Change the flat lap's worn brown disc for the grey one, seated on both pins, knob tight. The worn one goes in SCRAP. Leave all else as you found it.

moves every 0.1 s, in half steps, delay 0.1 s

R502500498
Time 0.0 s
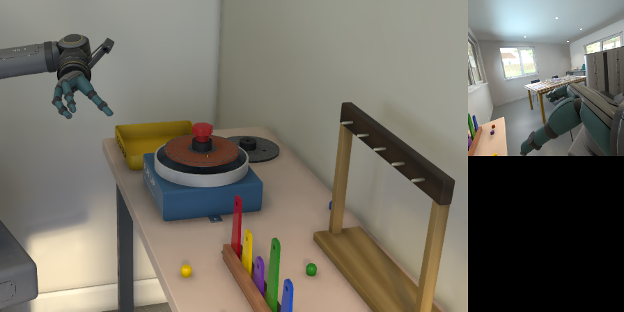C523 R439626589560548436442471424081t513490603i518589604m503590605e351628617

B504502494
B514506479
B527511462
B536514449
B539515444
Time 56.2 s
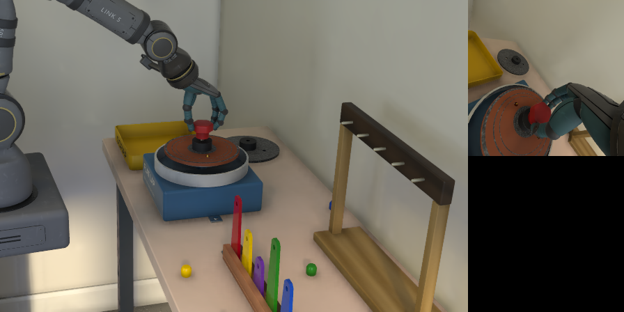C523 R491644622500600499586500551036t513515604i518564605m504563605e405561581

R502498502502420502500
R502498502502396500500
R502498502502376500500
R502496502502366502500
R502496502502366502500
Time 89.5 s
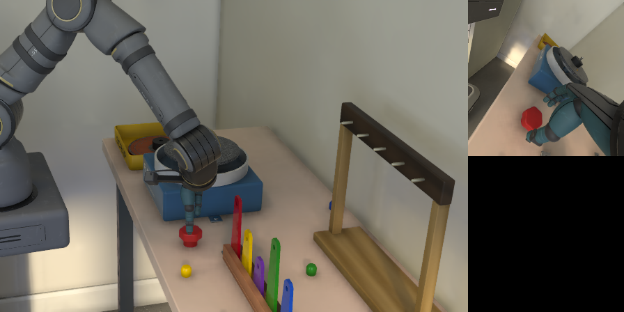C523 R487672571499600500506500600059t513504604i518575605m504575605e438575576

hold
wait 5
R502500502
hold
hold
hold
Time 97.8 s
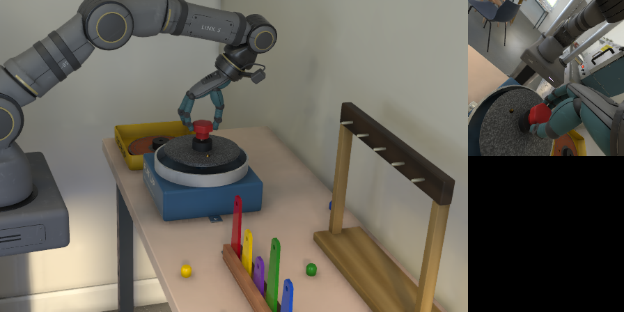C523 R491644622500600500401500484036t513514605i518562605m503562605e445587599

R502500502500512500500
R502500502502522500500
R502500502502548500500
R502500502500576500500
R502500502500604500500
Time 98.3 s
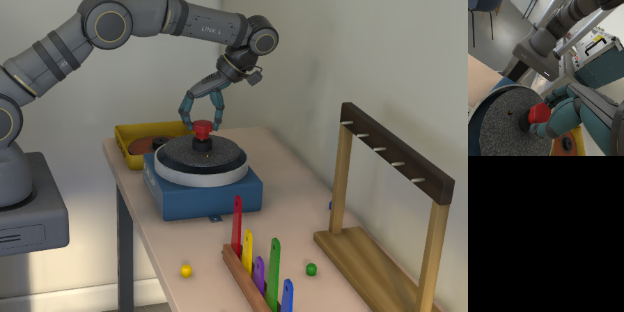C523 R491644622500600500400500504036t513514605i518563605m503563605e445587597

R502500502500620500500
R502500502500630500500
R502500502502634500500
R502500500502636500500
R502500500502634500500
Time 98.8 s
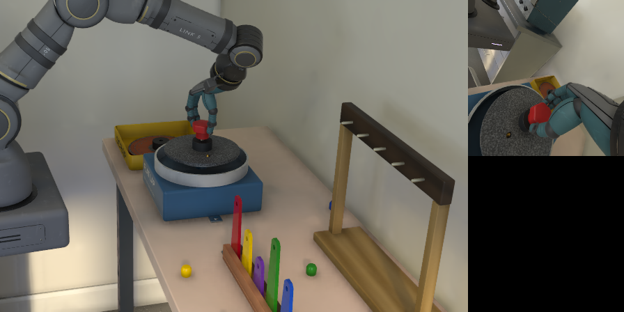C523 R491645622501600500445501584036t514514605i518563605m503562605e437575589

R502500500500634502500t499519496i499488498m501494499
R502500500500632500500
R502500500500632500500
R502502498500630500500
R502502498500608500500
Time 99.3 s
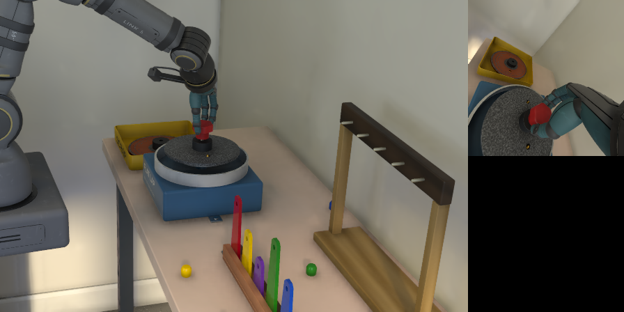C523 R491645623500600499545501589036t512514605i518563605m504563605e416563583

R502502498500584498500
R502502498500568500500t503518496
R502502498500562500500
R502502498500562500500
R502502498500562500500
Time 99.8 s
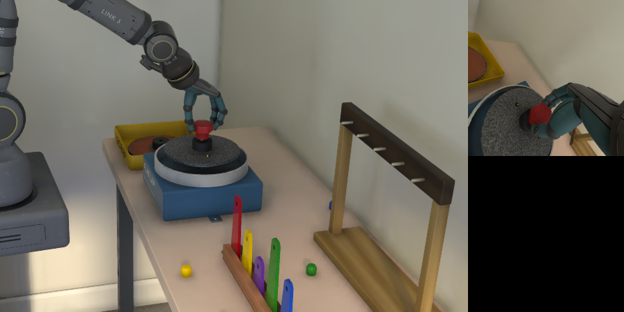C523 R491645623500600500589500545036t512515605i518563605m504564606e405561581

R502502498498562500500
R502502498498562500500
R502502498498574500500t504517496i499487497m500492498
R502502498498598500500
R502500498496618500500
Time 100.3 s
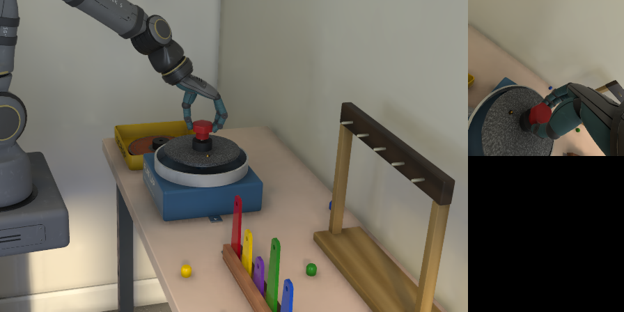C523 R491645623500600501600500495036t512515604i518564605m504564606e405561583

R502500498496630500500e551526577
R502500498498634500500
R500500500498634500500
R500500500498634502500
R500500500498634502500
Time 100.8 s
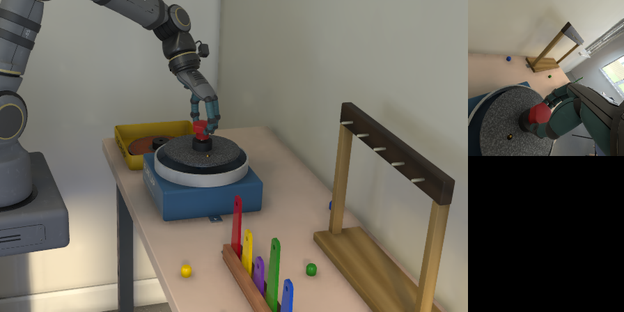C523 R491645622501600501549500413036t514515604i518563605m504563605e416566598

R500502500498634502500
R500502500500634502500
R500500500500632502500
R500500500500632502500
R500500502500612502500
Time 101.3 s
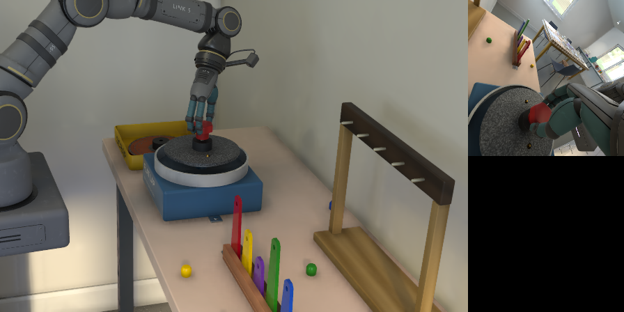C523 R491645622500600500449500414036t514515604i518563605m504563605e432581610

R500500502500568502500
hold
Rt500518496
R502500500
hold
hold
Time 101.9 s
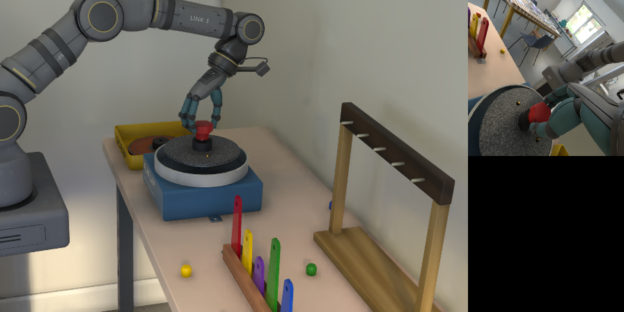C523 R491645622500600500419500442036t515515604i518563605m504563605e440588609

R500500500500500500500t499518496
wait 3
Rt499512498i500491499m500496499
R502500500500494500500t500503500i500498500m500499500
R502500500500486500500t500499500i500501500m500501500
R500500500500476500500t500499500i500501500m500501500
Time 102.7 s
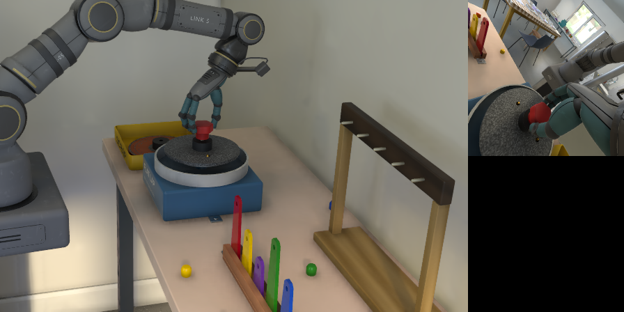C523 R491645622499600500419499441038t515514605i518564606m504564606e440588609

R500502500502452500500t500498500i500501500m500502500
R502502500502424500500t499497500i500502500m500502500
R502500498500396498500t498494500i500505500m500507500
R502500498500380498500t498495500i500506500
R500498498500370500500t498497500i500503500m500504500
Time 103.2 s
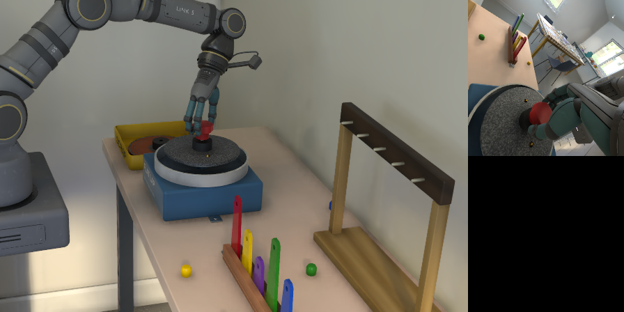C523 R491645623500600500460500408047t514510605i518569606m503568606e434583611

R500498498500368500500t499500500
R500498498500366500500
R500498500500368498500
R500498500500368498500i500499500
R500500500500368500500
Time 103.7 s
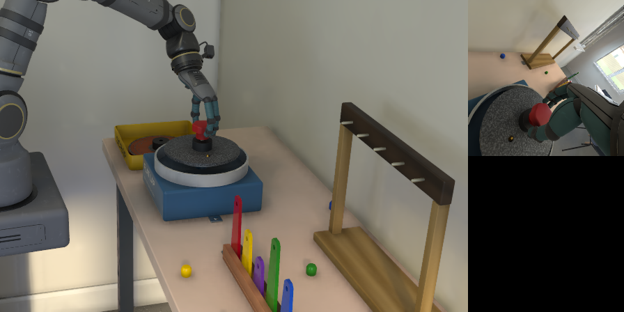C523 R491645622500600500559500419050t513508605i518571606m503571606e417568601

R500500498500368500500
R500500498500372500500
R500500500502392500500
R500498500502414500500
R502498500502430500500
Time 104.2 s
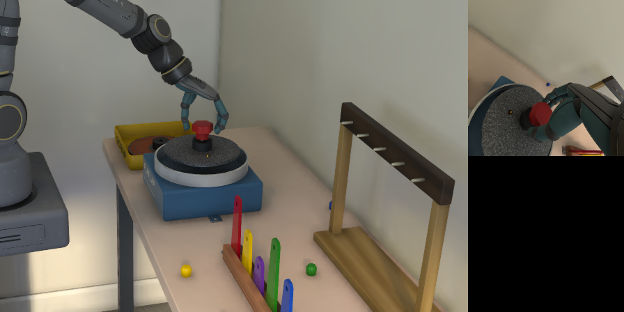C523 R490645622499600500600501501050t513508605i518570606m503571606e406561584

R502500500500436500500
R504500498500438500500
R504500498500438498500
R502498500500438498500
R502498502500438500500
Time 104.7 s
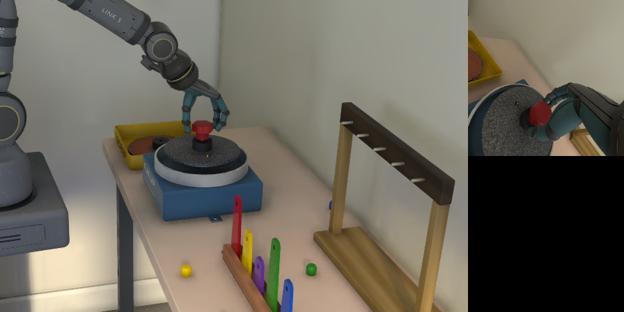C523 R491645622500600500587501549050t513508605i518570606m503571606e405561581

R500498502500428500500
R502500502502404500500
R502498502502382500500
R504498500502368500500
R502498500502366500500
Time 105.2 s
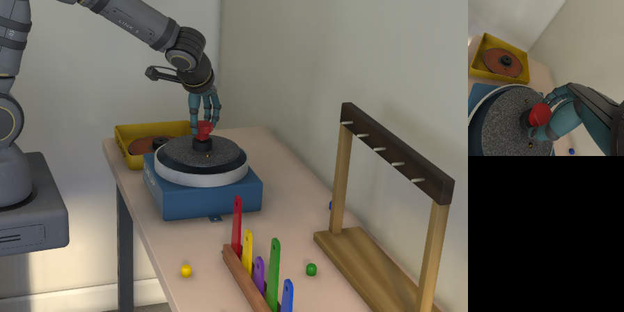C523 R491645623500600499535501594050t513508605i518570606m503571606e414563584

R500500498502366500500
R500500498502366500500
R500500498500366500500
R500500498500368502500
R500500500500368502500
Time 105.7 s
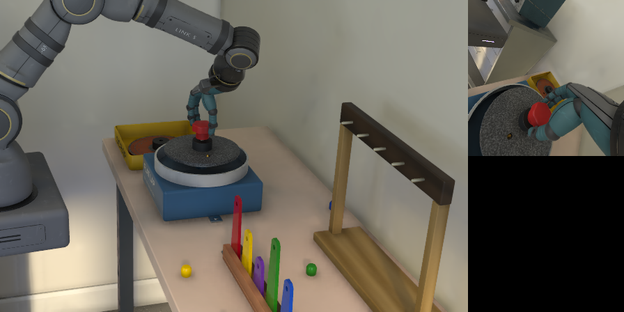C523 R491645622501600500436501576050t513508605i518570606m503571606e435574589

R500500500500368502500
R500500500500368500500e531554550
R500498500500390500500
R500498500500434500500
R500498500500472500500
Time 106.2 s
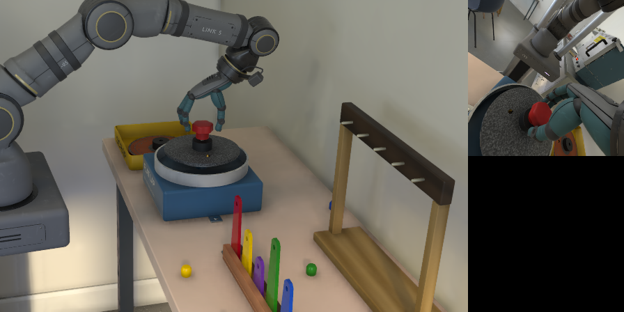C523 R491645623500600500400500491050t513508605i518570606m503571606e445587598

hold
hold
hold
R500500498500502500500t499505500i500495500m500495500
R500500498500504500500
R500500498500512500500m500495500
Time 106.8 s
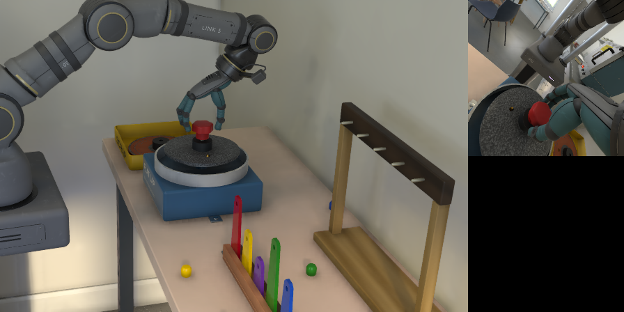C523 R491645623500600500401500484048t513509605i518569606m503570606e445588600

R500498498500524500500t500504500i500495500m500494500
R500498498500548500500t500504500i500494500m500494500
R500498500500574500500t501499500i500499500m500494500
R502500500500602500500t501503499i499497499m500499499
R502500500500620500500t502511498i499493498m500498498
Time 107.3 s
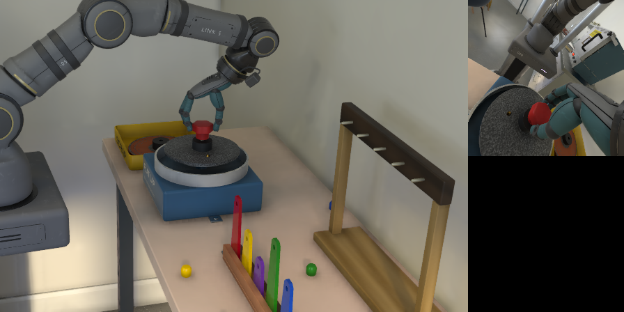C523 R491645623500600500401500511039t512512605i518564606m503563606e445585597

R502500498500630500500t502518497i499489498m500496498
R500498498500634500500t502519497i499488498m500494499e430432468
R500498498500634500500m500494499
R500498500502632500500i499488498
R500498500502632500500
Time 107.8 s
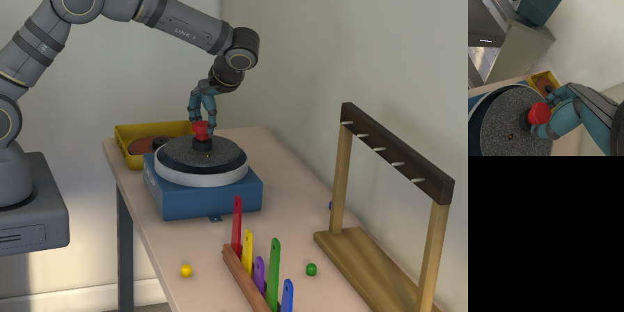C523 R491645623500600499455501589036t512514604i518563605m503562605e433572589

R500498500500632500500
R500500500500632500500
R498500498498628500500
R498500500500608500500
R500500500500582498500
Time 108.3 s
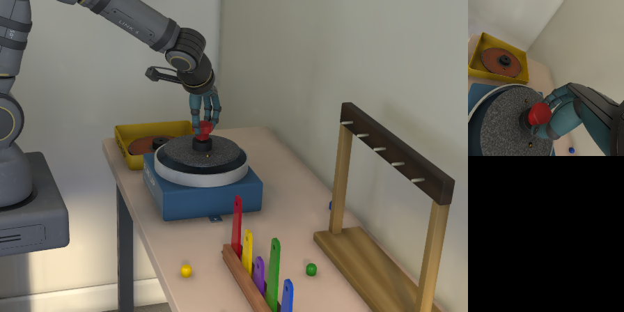C523 R491645622499600500554501584036t511514604i518564605m503562605e412562583

R500500500500566498500
R500500500498560500500
R500500502498558500500
R500500502498558500500
R500500502498560500500
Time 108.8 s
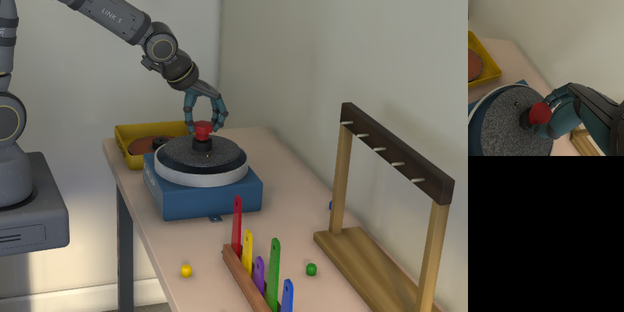C523 R491645622499600500591501541036t511515604i518564605m503563605e405561581

R500500502498562500500
R502500500498572498500
R502500500498594498500
R502500502496616498500
R502500502496628500500
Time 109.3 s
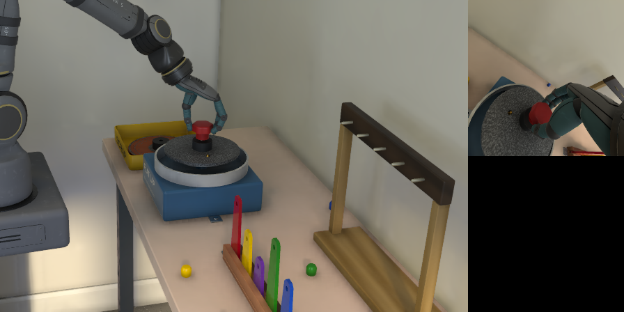C523 R491645622499600501599501487036t511515604i518564605m503563605e406561585

R502500502496632500500
R502500502498634500500
R502500500498634500500
R502500500498634502500
R502500500498632502500
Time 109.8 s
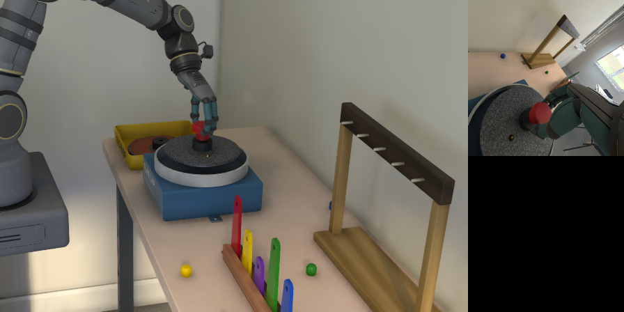C523 R491645622500600501541501409036t511515605i518564605m503563605e419569602

R502500500498632502500
R502500500498632502500
R502500500498634502500
R502500500498616502500
R502500500500572502500
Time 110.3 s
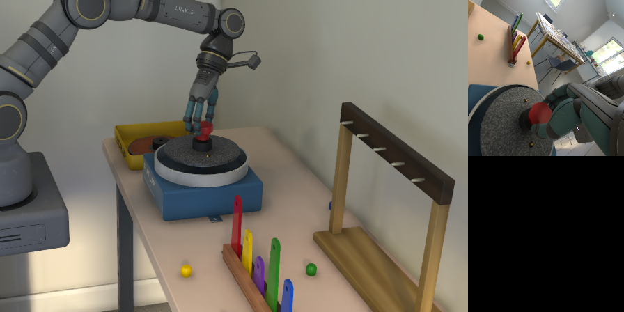C523 R491645622501600500441501419036t511515605i518564605m503563605e435584610

R502500500500530502500
hold
hold
Rt503515497i500488498
R502500498500496500500t501506499i500495499m500498499
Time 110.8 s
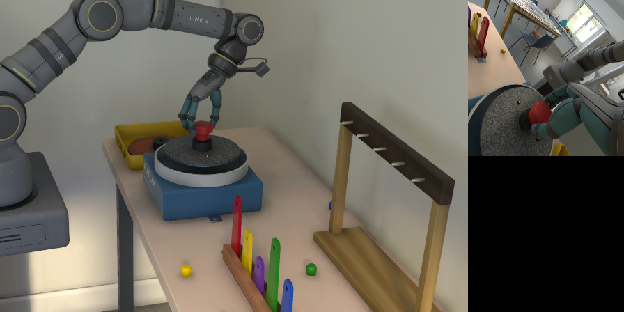C523 R491645623500600500419500441036t511515605i518564605m503563605e439588609

R502500498500490500500t500499500i500501500m500501500
R502500498500478500500t500499500
R502500500500452500500t500498500i500502500m500502500
R500500500500424500500t500498500i500502500m500502500
R500498498500396500500t500495500i500504500m500505500
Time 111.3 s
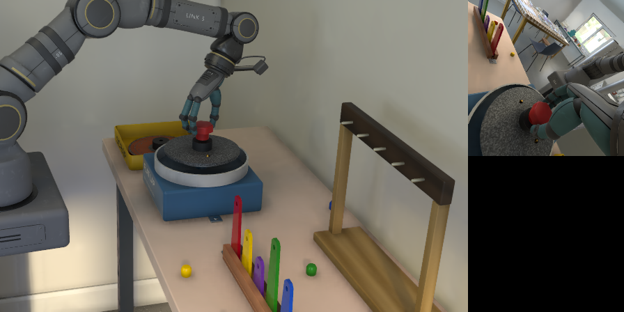C523 R491645623500600500432500427040t512513605i518567605m503565605e438587610

R500498498500380500500i500505500m501506500
R500498498500370500500t501496500i500503500
R500498498498368500500t501498500i500501500m501502500
R500498498498368500500i500499500
R500498500500368500500
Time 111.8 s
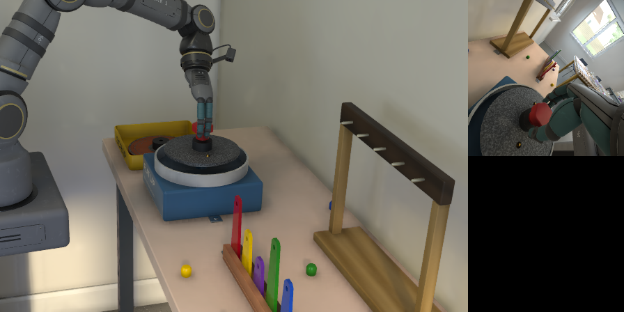C523 R491645622500600500520500402050t512508605i518571606m504571605e423574607

R500500500500368500500
R500500500500366500500
R500500500500368500500
R500500498502372500500
R500500500502392500500
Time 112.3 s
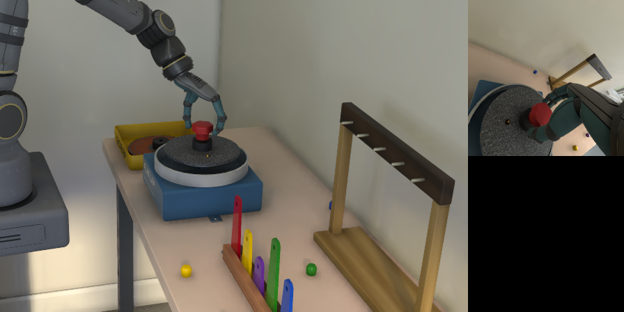C523 R491645623499600499595500468050t512508605i518570606m504571605e409562590

R502498500502414500500
R502498500502430500500
R502500498500436500500
R502500498500438500500
R504500498500440500500
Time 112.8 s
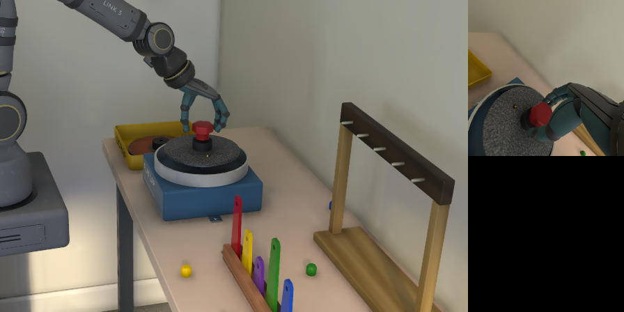C523 R490645622499600500595501532050t512508605i518570606m504571605e405561582

R504498500500440500500
R502498500500438498500
R500498502502426500500
R502500502502402500500
R504498502502380500500
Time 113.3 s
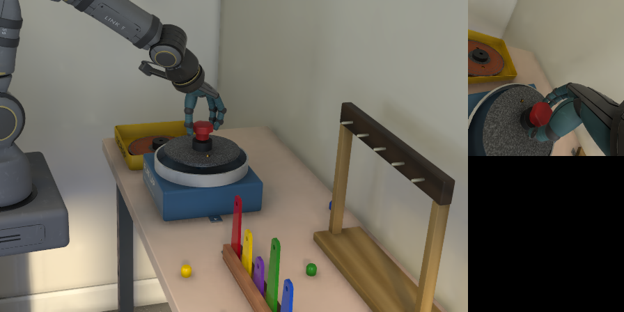C523 R490645622499600499567501574050t512508605i518570606m504571605e408561582

R504498502502370498500
R502498500502366500500
R500500500502366500500
R500500498502366502500
R500500498500368502500e584564533
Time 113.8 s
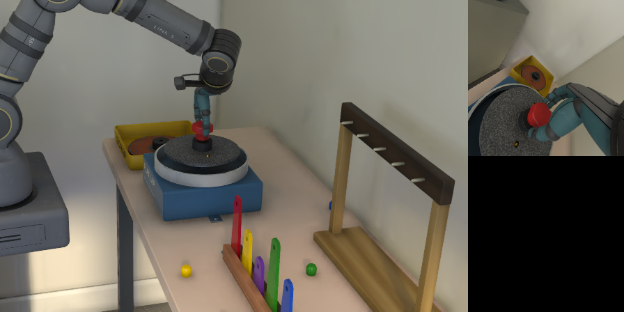C523 R491645623501600500472500596050t512508605i518570606m504571605e427568587

R500500498500368500500
R498500500500368500500
R500500500500368500500
R500500498500368500500
R500498500500390500500
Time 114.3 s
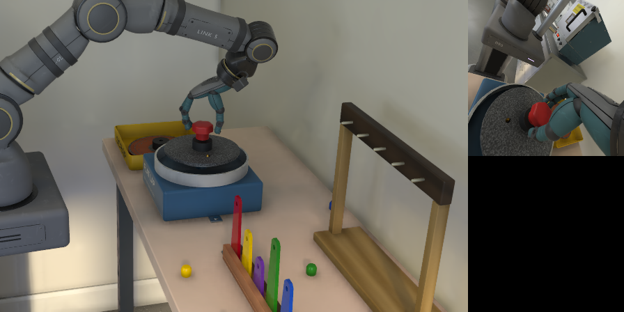C523 R491645622500600500403500524050t512508605i518570606m504571605e443583594

R500498500500432502500
hold
hold
hold
R500500500500502498500t500502500i500498500m500498500
R500500498500504498500t500505500i500495500m500495500
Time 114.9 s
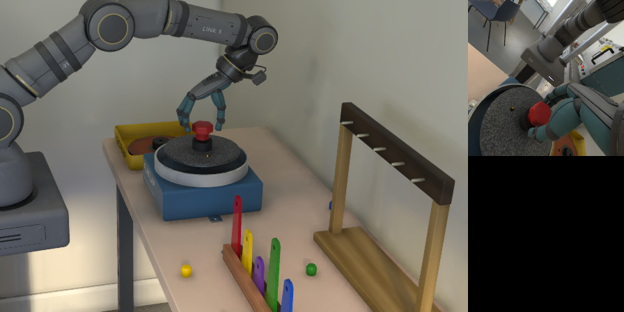C523 R491645623499600500401499484050t512508605i518570606m504571605e446588599

R500498498500512500500
R500498498500522500500t500504500i500495500m500495500
R500498500500548500500t500504500i500495500m500495500
R500500500500574500500t500504500i500499500m500495500
R502500498500602500500t500499500m500495500e478462471
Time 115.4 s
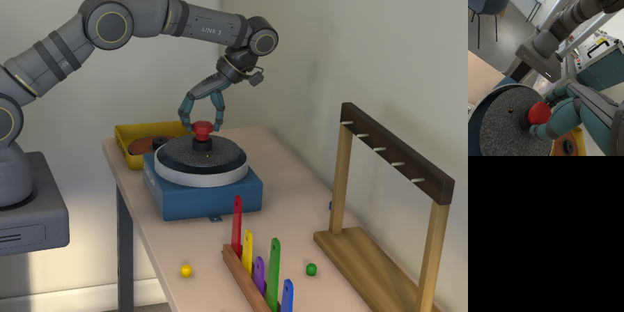C523 R491645623500600500400500498040t512513605i518565606m504565605e445587598

R502500498500620500500t501506499i499495499m500499499
R502500500500630500500t502513498i499490498m500497499
R502498498502634500500t502519496i499487497m500495498
R500498498502634500500i500488498
R500498498500632500500t502518497i500487498m500494499
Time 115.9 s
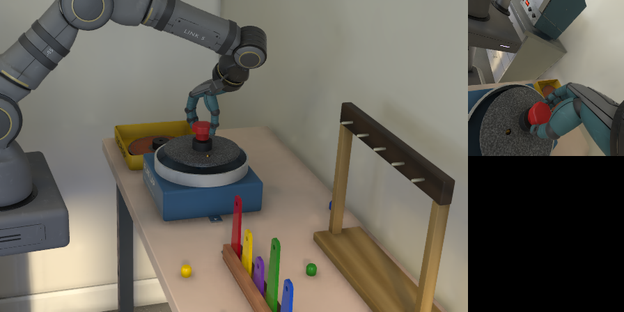C523 R491645623500600500437501578037t512514604i518564605m504563605e437575590

R500498500500632500500
R500500500500632500500
R498500500500632500500
R498500498500628500500t504519496
R498500498500608500500
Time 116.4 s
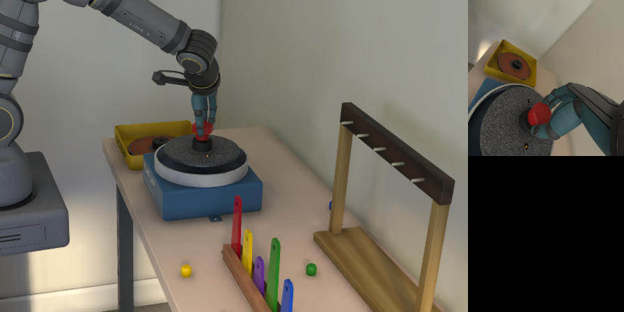C523 R491645622500600499536500593036t511514604i519563605m504562605e416563584

R500500500500582500500
R500500500500566500500
R498500502498560500500
R498500502498558500500
R500500502498558500500
